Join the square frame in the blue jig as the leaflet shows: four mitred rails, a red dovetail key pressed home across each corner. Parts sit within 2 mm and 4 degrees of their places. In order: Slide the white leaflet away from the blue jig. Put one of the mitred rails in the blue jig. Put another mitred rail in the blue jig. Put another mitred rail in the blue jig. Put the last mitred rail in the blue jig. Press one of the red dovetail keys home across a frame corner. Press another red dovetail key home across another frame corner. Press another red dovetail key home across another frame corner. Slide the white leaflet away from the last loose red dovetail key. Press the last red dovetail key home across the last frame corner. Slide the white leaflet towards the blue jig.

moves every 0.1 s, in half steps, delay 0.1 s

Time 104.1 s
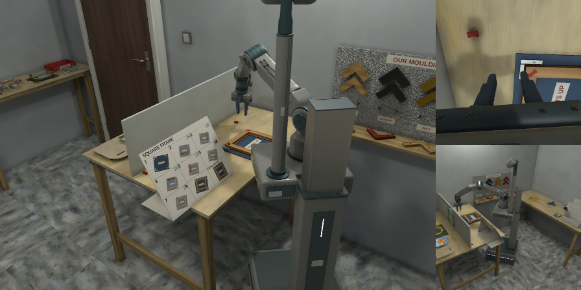C530 R528718719500600500585500448038e538615641

B541500500
B526500500
hold
hold
hold
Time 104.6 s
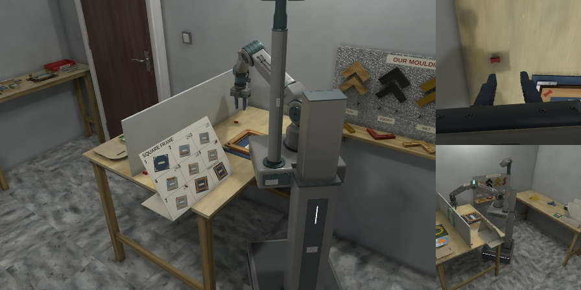C530 R527718735500600500585500448038e537615659

hold
hold
hold
R483530515
R469564529
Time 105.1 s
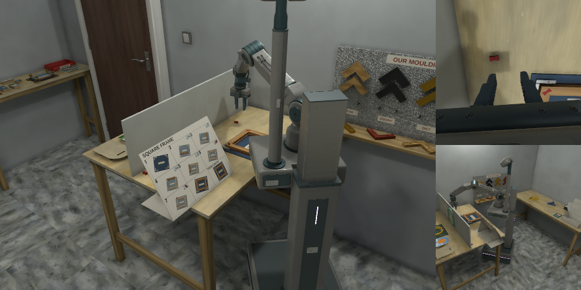C530 R527718734500600500585500448038e537615659

R467584530
R477574521
R488544510
R497516505
hold
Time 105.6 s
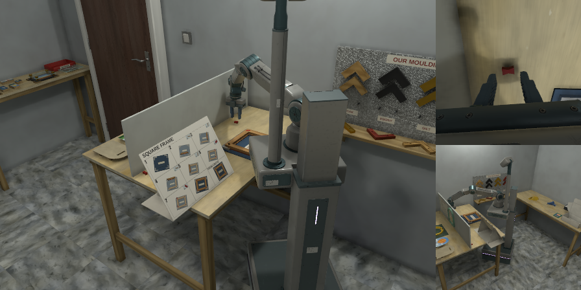C530 R520735740500600500585500448038e535633665

hold
hold
hold
R500512500502498499500
R500524500
R501532498500498500500
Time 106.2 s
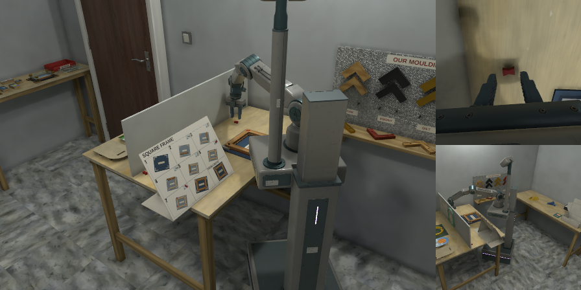C530 R521736740500600501586500448038e535633665

R502528499500498500500
R500518500
hold
R500500500
R500498500500500500462
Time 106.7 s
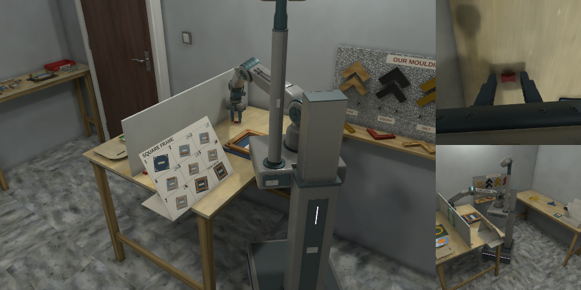C530 R521742740500600501586500449038e535637666

hold
R500500500
hold
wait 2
R502472499
R503444497
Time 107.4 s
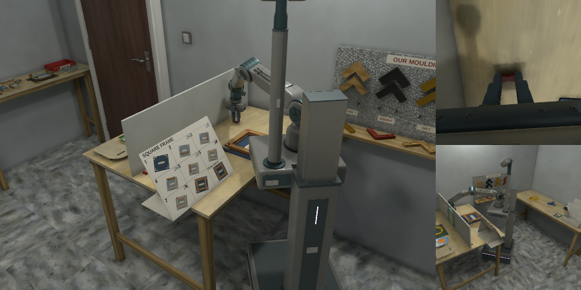C530 R521741740501600501586500449021e535637666

R513416488
R525406479
R530418475
R529442477
R519472486
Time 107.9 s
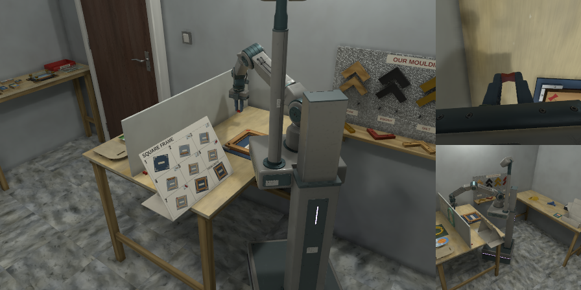C530 R526720736500600501586500449021e537619661

hold
hold
hold
hold
B499500500
B491500499
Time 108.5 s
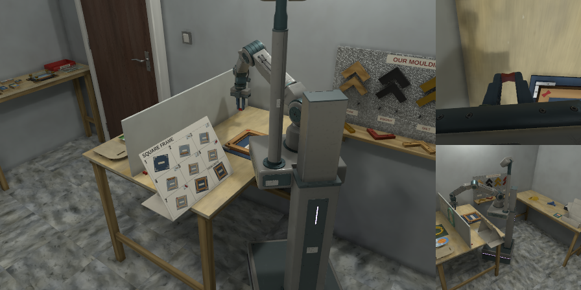C530 R528718735501600501586500449021e538615659

B476500498
B460500496
R500494494 B450500495
B446500495
B450500495
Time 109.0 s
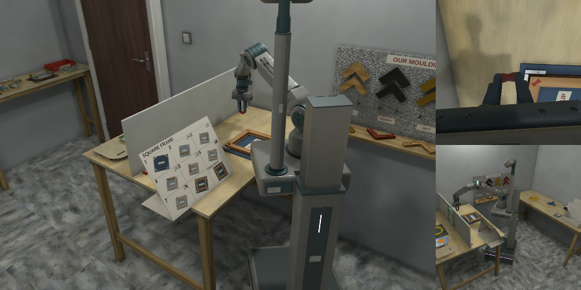C530 R529718720500600501586500449021e539615645

B461500496
B476500497
hold
hold
hold
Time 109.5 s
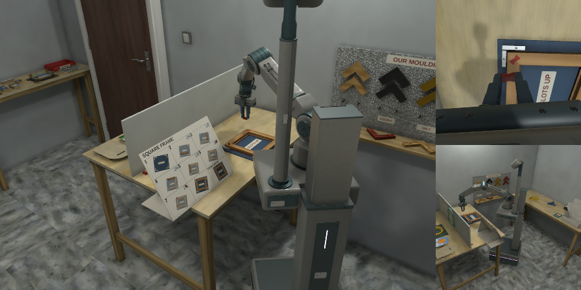C530 R532718703500600501585500448021e541615627

hold
hold
hold
hold
hold
R524506482500516500500
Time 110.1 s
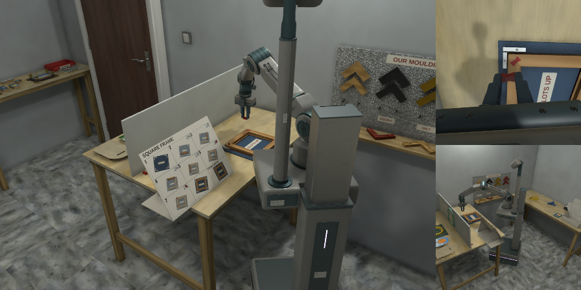C530 R532718704501600501585500448021e541615628

R551512462500532500500
R575518444500546500500
R589522434500556500500
R597526427500562500500
R599524427500562500500
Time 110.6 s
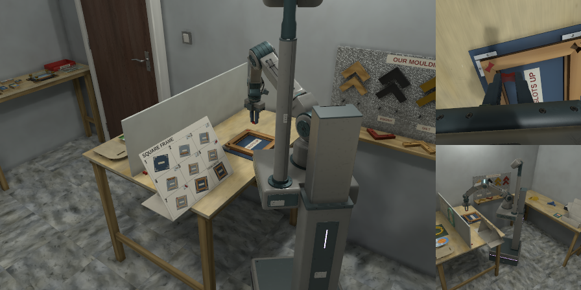C530 R546722693500600501565500424021e543607625

R597524427498562501500
R592526431498560501500
R568534448500544500500
R541540469500526500500
R517528487
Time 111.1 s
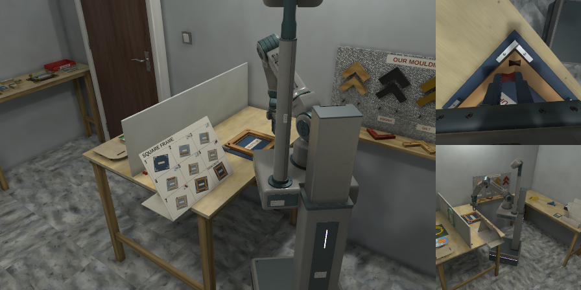C530 R570729675500600501517501401021e551601624

R505510496500504500500
hold
hold
R501504502
R501508502
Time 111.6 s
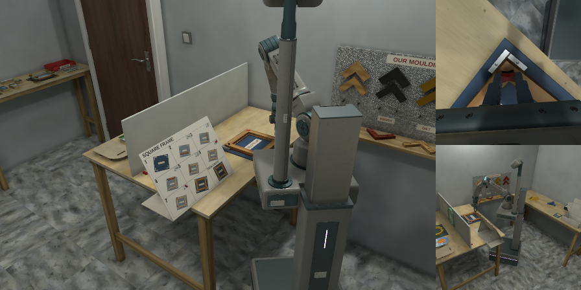C530 R572733673500600501511501401021e552602626

hold
hold
hold
R500506500498502499500
R500512500498504499500
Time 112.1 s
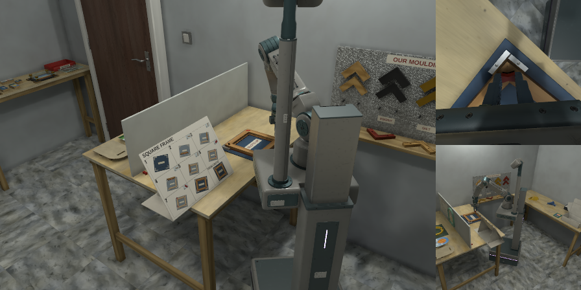C530 R572734673500600500511500401021e552603626

R500516500
R502514499
R501510498
hold
R500504500500500500500
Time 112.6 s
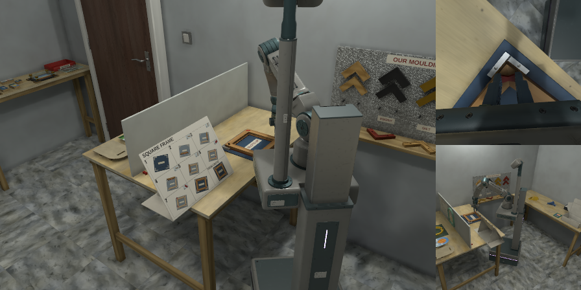C530 R572737673500600500510500400021e552605628

hold
R500504500500500500510
R500504500500500500509
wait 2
R500502500
R500488500
R500476500
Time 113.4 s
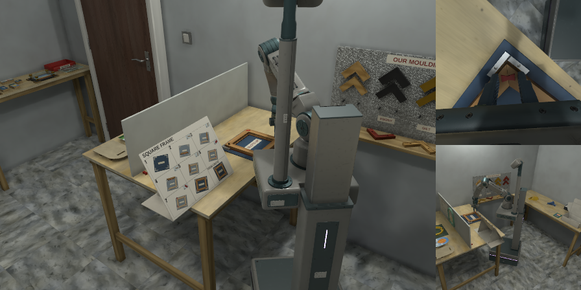C530 R572737673500600500510500400030e552605628

R500478500
hold
hold
R500500500500500500470
hold
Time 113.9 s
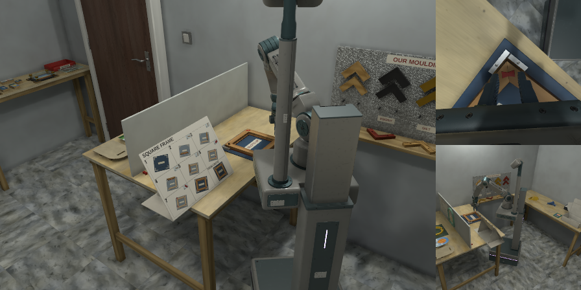C530 R572733673500600500510500400030e552603626

hold
hold
R500502500
R502510499
R502518499
R500524500
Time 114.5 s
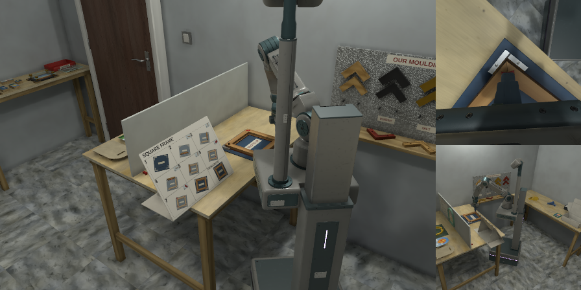C530 R572734673500600500510500400000e552604627

R500524500e495518510
R500522500
R500530500
R499532498
hold
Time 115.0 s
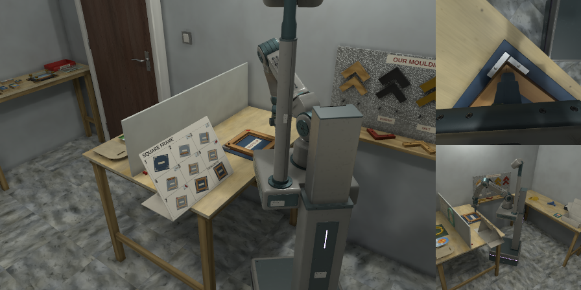C530 R572737673500600500510500400000e551606628

hold
R492500500500496500500
R478472502501488502538
R437460513507466502500
R394466517512442505500
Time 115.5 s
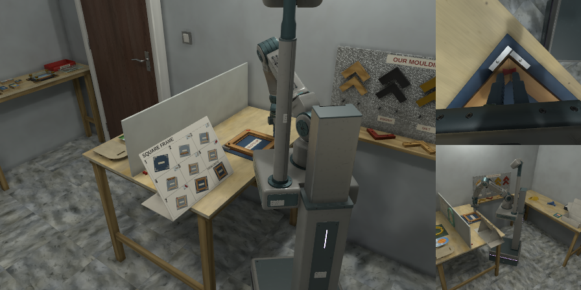C530 R569734674499600501516501401028e551604626

R369486522516430504500
R367496523517428501500
R366498521517428501500
R366498521517430501500
R369500522518430499500
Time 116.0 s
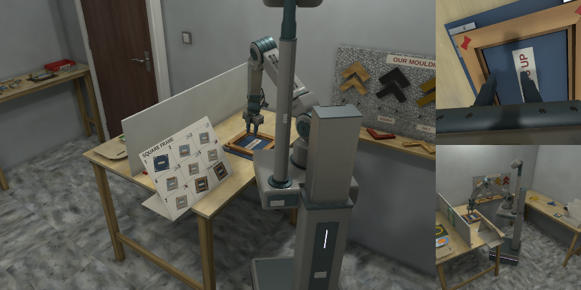C530 R534730679493599513572514432038e543601620

R369500522520430496500
R367500523521430494500
R366500521523430493500
R368498520524432491500
R368498520524432491500
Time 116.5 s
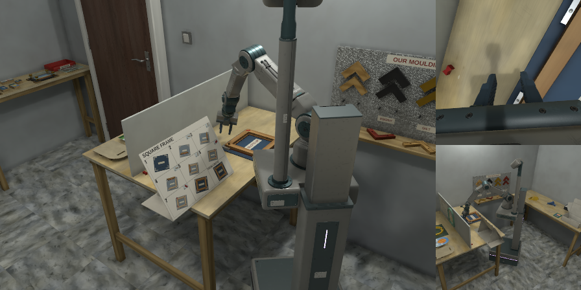C530 R499731686486596524599516494038e532608617

R368500520526432488500
R375502523525436486500
R404516520520452490500
R440528516513470494500
R474522510
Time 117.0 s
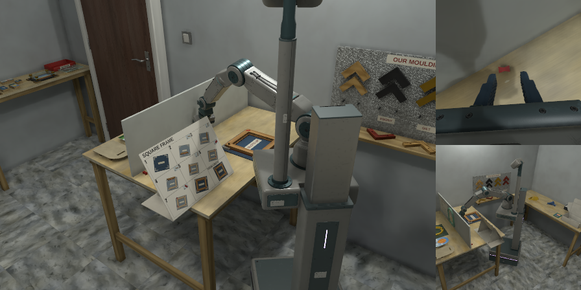C530 R468733691480592534588501548038e519622614

R492508502502496499500
hold
hold
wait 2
R502500501
R503500503
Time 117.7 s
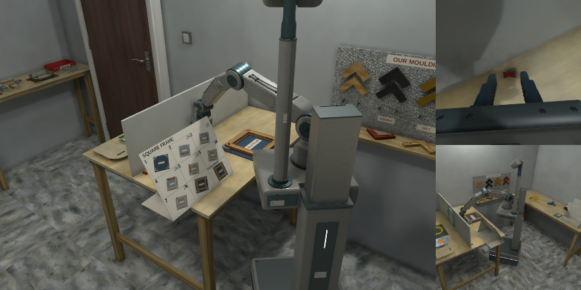C530 R466735692480591535586499551038e518626615

hold
hold
hold
R500512500500502500500
R499524502
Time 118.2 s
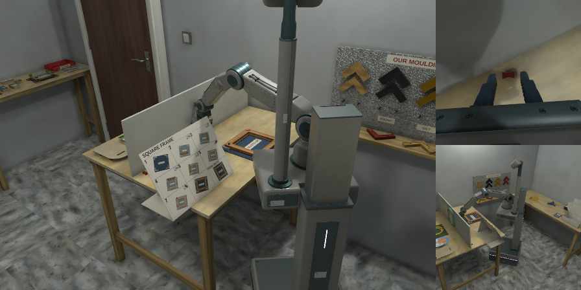C530 R466735692480591535586500551038e518626615

R497530503501502502500
R499526502
R501514502
R500504500
hold
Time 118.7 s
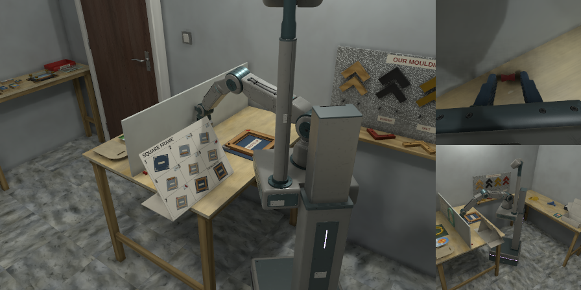C530 R466741693480591536587500550038e517631616

R500500500500500500462
R500500500
hold
hold
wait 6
R503474495
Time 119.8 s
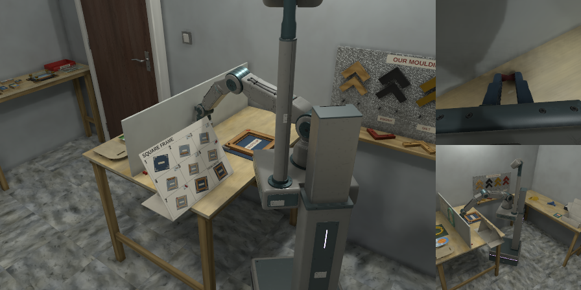C530 R465741693480591536587500550021e517631616

R511448486499496498500
R534436473497478497500
R558448462494460493500
R571470458494448493500
R574490455494440493500
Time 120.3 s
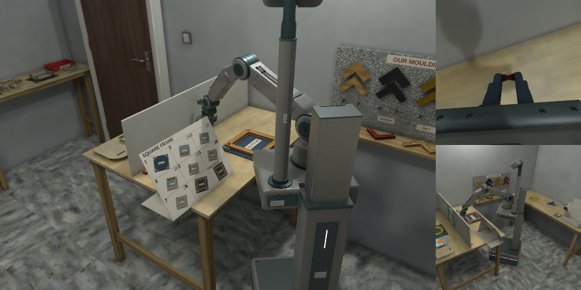C530 R474729686476593529575499566021e525617617

R574500455494438495500
R574502455496438499500
R572500455497438503500
R572498455497438505500
R572498455498438507500
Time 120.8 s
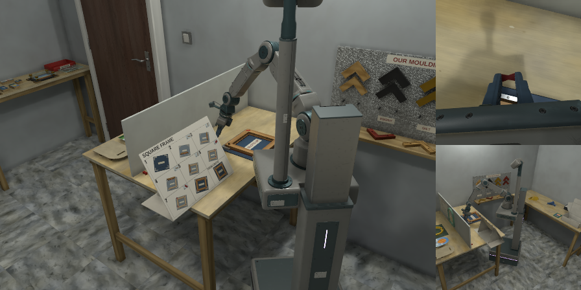C530 R493729674466594510528500596021e553607630

R571502458500442508500e612510531
R549516469500456508500
R525530478500472506500
R509524489
R503508497
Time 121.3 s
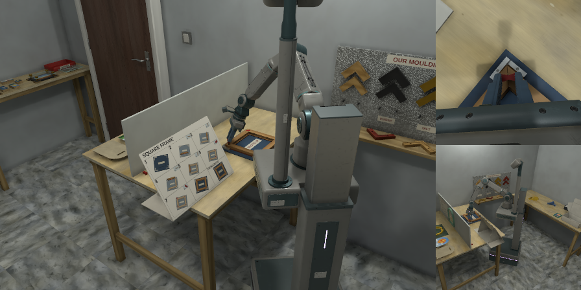C530 R506732666460591495488500599021e577611638

hold
hold
R500504500
R500508500
hold
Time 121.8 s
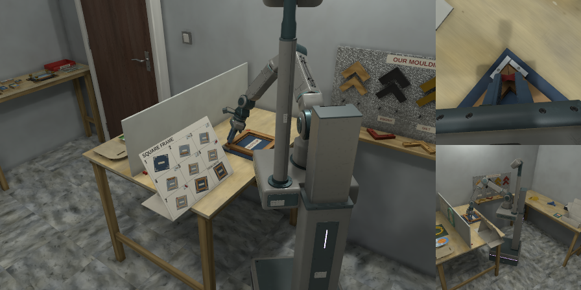C530 R506733665460591495489500599021e578612638

hold
hold
R500512500
R501522502502498499500
R500518500
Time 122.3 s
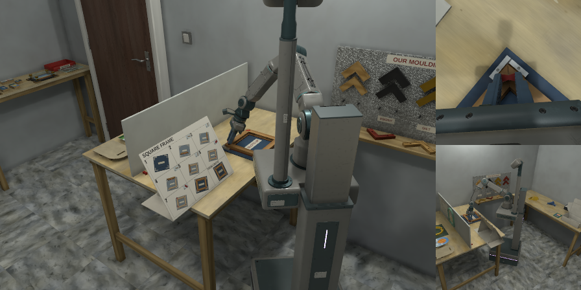C530 R506734665459591496488500599021e578613639

R500518500499500498500
hold
hold
R500502500
R500488500
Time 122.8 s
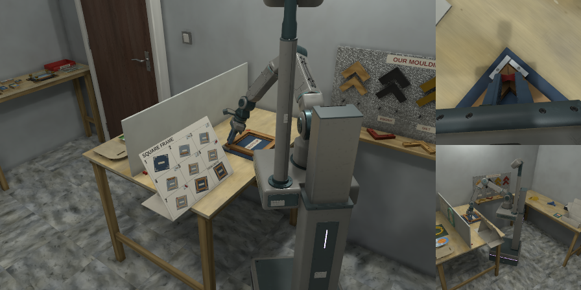C530 R506734666459591496488499599021e578614639

R498484501
hold
hold
hold
R502504499500502500500
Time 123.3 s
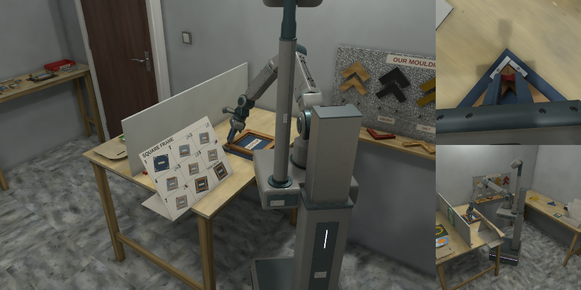C530 R506733666460592495488500599021e578612638

R502508501
hold
hold
hold
R499506498
R498510499
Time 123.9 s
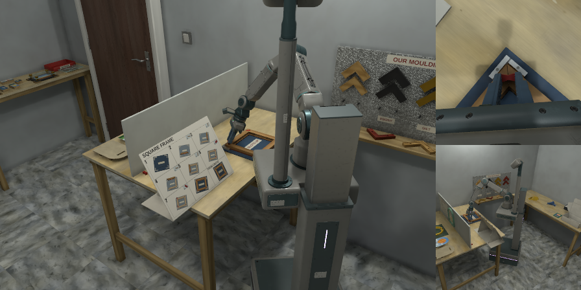C530 R507734666460592496489500599021e577612638

R498514499
R500516500
hold
hold
R500502500
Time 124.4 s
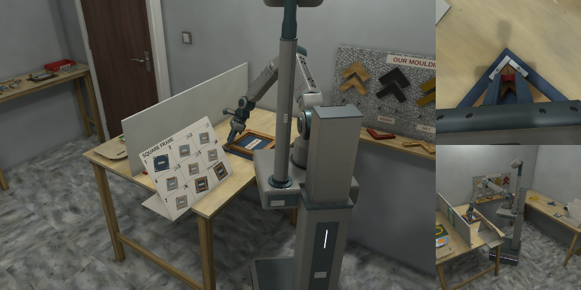C530 R506734666459591496489499599021e578614639

R499488498
R498486499
hold
hold
hold
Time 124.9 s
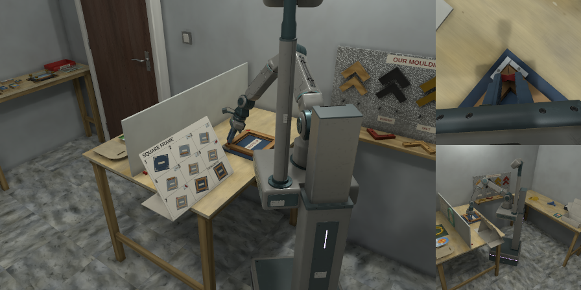C530 R506733665460592496489500599021e577612638

R502502501
R503506503498498501500
hold
hold
hold
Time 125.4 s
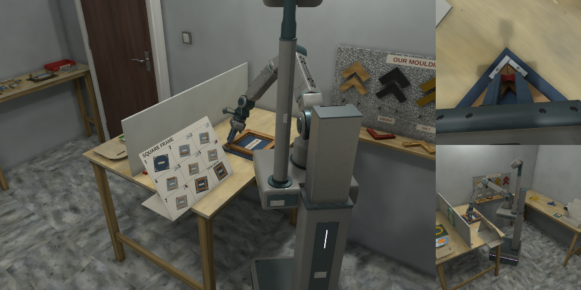C530 R506734666460591495488501599021e578613639

R499506498502500499500
R499512498
R499514496
R499516498
R499518498500500500500
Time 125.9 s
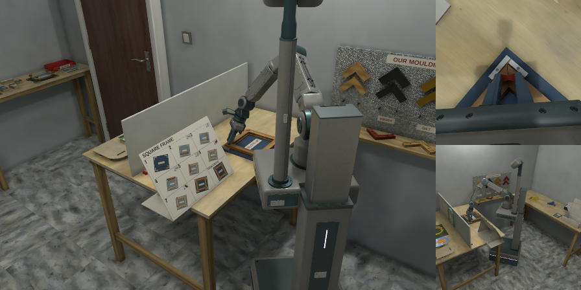C530 R506735666460591496488499599021e577613639

hold
hold
R499502498
R499490498
R498486499
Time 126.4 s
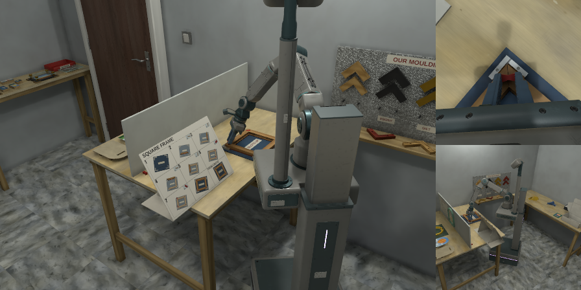C530 R507735666459591496488499599021e578614639

hold
hold
R501498502
R502498501
R502502501
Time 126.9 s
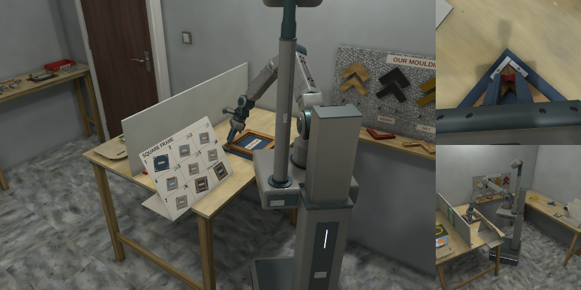C530 R506733665460592496488499599021e578612638

R502506501
R501504502
R501502502
hold
hold
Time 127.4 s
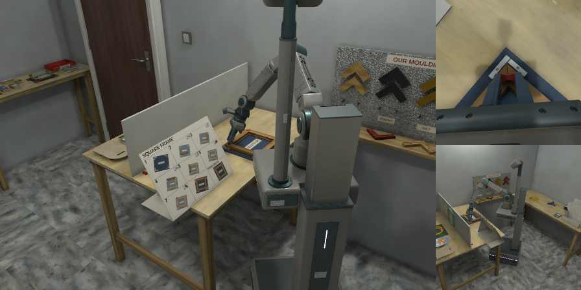C530 R507734666460591496488499599021e578613639

R498506499499500498500
R497510497
R497514497
R502516499
hold
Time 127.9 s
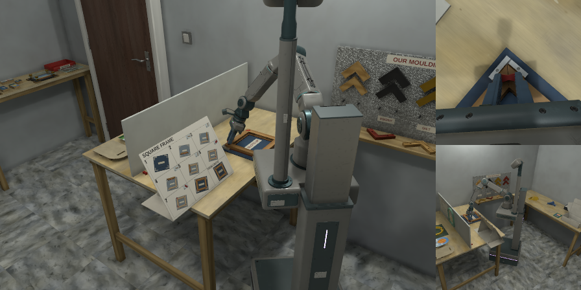C530 R506735666460592496488499599021e577613639

R502518499498500499500
hold
hold
R499502498
R499490498
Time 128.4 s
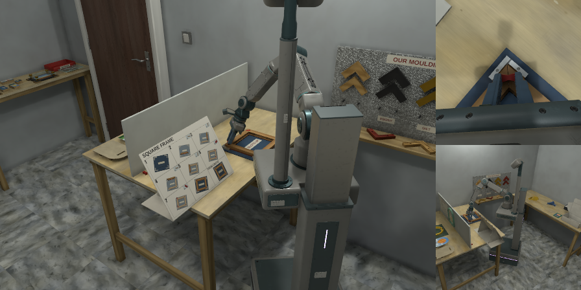C530 R506735666459591495488500599021e578614639

R499488498
R502490499
hold
hold
R502504501
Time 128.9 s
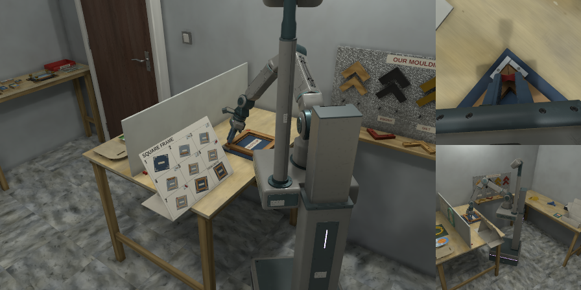C530 R506733666461592495488500599021e577612638

R502506501
R502504501
R501500502502500499500
R500500500
hold
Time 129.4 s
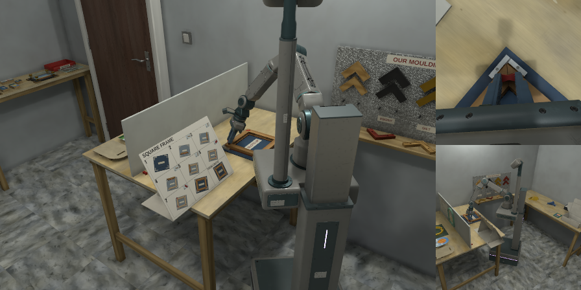C530 R507734666461592496488500599021e578613639

hold
R502506499
R502512499
R500514500499500502500
R500514500
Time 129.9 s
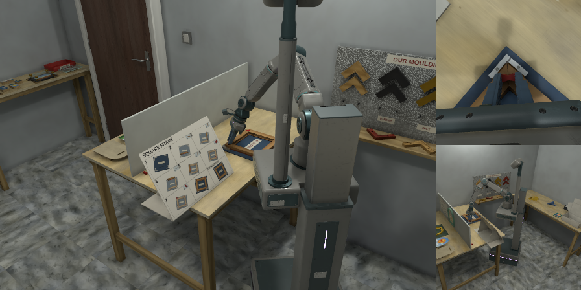C530 R507735666461592496488500599021e577613639

R500508500500500500500
hold
R500506500
hold
R500506500500500500510
R500506500500500500509
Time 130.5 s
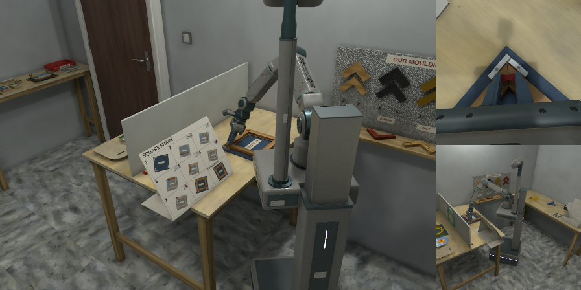C530 R507736666460592495488500599021e577615640

hold
hold
R500504500499500498500
R500492500502500491500
R499482498503500480500
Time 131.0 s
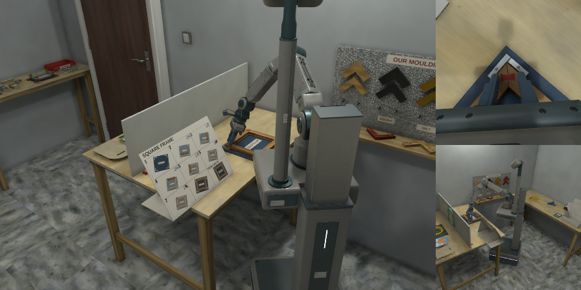C530 R507736666461592495488500599030e577615640

R499484496502498466500
R498496499506500457500
R498502501507500454500
R501500502507500460470
R501498502503500476500
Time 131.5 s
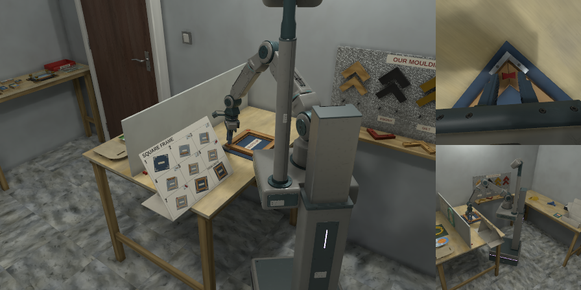C530 R506734665493600499487500599030e553607630

hold
R502500501
R502502499
R500510500
R499518498
